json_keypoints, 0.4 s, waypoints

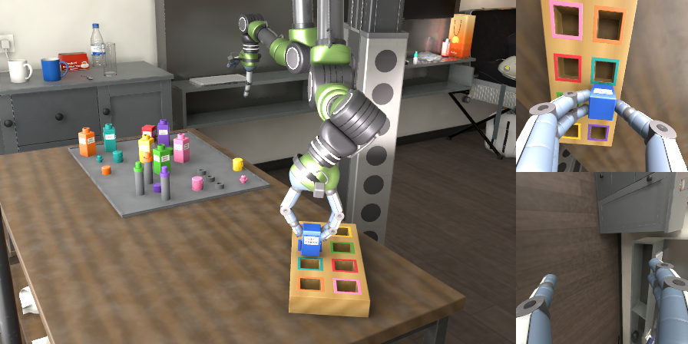R 224 -539 121, 26 -58 -77, 31 -71 63, 126, tips 0 -75 146, 12 74 147, -12 74 147. L 201 689 87, -1 0 -100, 98 -20 -1, 29, tips 0 23 145, 12 -23 146, -12 -23 147. Base. Camera 430 1627 574, -12 -92 -36, -99 12 2
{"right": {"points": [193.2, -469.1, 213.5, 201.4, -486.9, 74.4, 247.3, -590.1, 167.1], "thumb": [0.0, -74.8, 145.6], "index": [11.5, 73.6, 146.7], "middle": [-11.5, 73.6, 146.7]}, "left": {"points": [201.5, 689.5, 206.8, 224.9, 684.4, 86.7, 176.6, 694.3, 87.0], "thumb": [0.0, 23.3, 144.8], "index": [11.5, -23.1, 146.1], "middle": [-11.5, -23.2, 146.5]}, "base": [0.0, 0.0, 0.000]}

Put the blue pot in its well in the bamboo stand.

{"right": {"points": [193.2, -469.6, 213.3, 201.4, -487.3, 74.2, 247.2, -590.6, 166.8]}, "left": {"points": [196.2, 659.5, 216.0, 211.4, 656.9, 95.7, 177.5, 663.9, 96.3], "thumb": [0.0, 13.1, 141.8], "index": [11.5, -15.5, 143.8], "middle": [-11.5, -16.2, 144.1]}, "base": [-0.1, 0.0, 0.000]}
